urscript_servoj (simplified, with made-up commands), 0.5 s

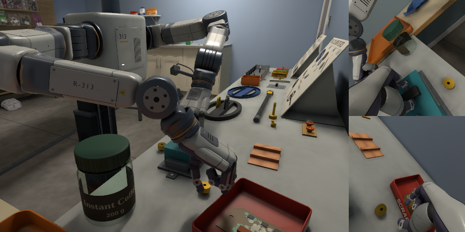R joints 86 68 -98 94 81 -42 11, 598 -356 54, 0 0 -100, 94 34 0, 20, tips 15 23 124, 15 71 125, 7 44 74, -10 40 66, -21 39 60. L joints 99 -2 -111 81 -65 35 159, 471 -202 75, 2 0 -100, 2 100 0, 9, tips 16 -30 124, 16 -63 125, 7 -45 62, -11 -43 56, -22 -41 51. Torso joints 731. Camera 708 -724 354, -44 82 -35, 88 47 -1
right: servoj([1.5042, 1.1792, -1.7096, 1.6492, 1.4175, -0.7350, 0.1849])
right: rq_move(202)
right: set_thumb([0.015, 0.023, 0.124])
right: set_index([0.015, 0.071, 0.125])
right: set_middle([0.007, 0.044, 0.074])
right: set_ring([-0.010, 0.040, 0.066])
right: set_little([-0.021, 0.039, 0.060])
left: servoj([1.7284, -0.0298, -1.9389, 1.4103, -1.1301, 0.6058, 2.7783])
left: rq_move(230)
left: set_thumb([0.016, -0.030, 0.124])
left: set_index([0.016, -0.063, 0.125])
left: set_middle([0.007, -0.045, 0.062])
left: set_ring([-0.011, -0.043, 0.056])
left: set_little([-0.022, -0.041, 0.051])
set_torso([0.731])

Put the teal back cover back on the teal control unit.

right: rq_move(198)
right: set_thumb([0.015, 0.022, 0.124])
right: set_little([-0.021, 0.039, 0.059])
left: servoj([1.7280, -0.0299, -1.9404, 1.4112, -1.1309, 0.6042, 2.7792])
left: rq_move(197)
left: set_thumb([0.016, -0.021, 0.124])
left: set_index([0.015, -0.072, 0.125])
left: set_middle([0.007, -0.044, 0.068])
left: set_ring([-0.011, -0.042, 0.058])
left: set_little([-0.022, -0.040, 0.052])
